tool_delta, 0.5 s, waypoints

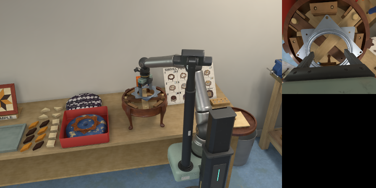R -10 985 1593, 1 100 -1, 64 0 77, 100. Base. Camera 1224, -2 53 85, 100 5 0

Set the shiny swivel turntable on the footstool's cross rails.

R511492527500501500506 B500500500
